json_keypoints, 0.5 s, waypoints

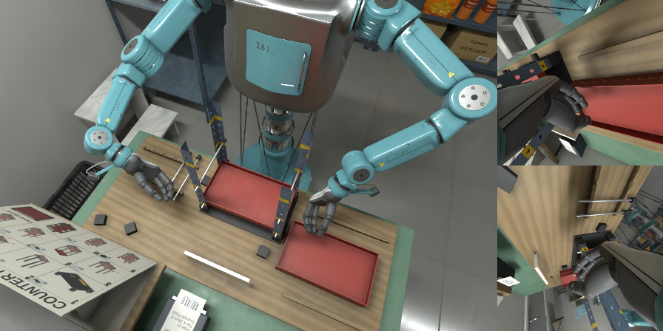R 604 -145 1024, 49 86 -15, -64 24 -73, 16, tips 15 31 124, 24 62 125, 7 62 125. L 506 280 948, 87 12 -48, 29 67 68, 16, tips 15 -31 125, 24 -62 126, 6 -62 125. Base. Camera 831 216 1785, -46 -20 -86, -39 92 -1
{"right": {"points": [545.5, -248.0, 1042.5, 615.7, -149.1, 1037.5, 592.4, -140.5, 1011.1], "thumb": [15.5, 31.0, 124.0], "index": [23.9, 62.2, 125.0], "middle": [6.5, 62.2, 125.0]}, "left": {"points": [401.2, 266.1, 1005.5, 510.7, 292.4, 960.3, 500.4, 268.1, 935.6], "thumb": [14.7, -31.2, 124.7], "index": [24.1, -62.2, 125.5], "middle": [6.2, -62.4, 125.2]}, "base": [0.0, 0.0, 0.000]}

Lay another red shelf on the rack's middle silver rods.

{"right": {"points": [545.5, -248.1, 1042.2, 615.8, -149.2, 1037.7, 592.3, -140.5, 1011.1], "thumb": [15.6, 31.1, 124.0], "index": [23.9, 61.4, 125.0], "middle": [6.7, 62.4, 124.9]}, "left": {"points": [413.8, 305.5, 1035.7, 506.2, 315.6, 957.6, 480.1, 305.6, 934.0], "thumb": [14.8, -30.9, 124.8], "index": [23.6, -61.6, 125.0], "middle": [6.2, -62.6, 125.3]}}
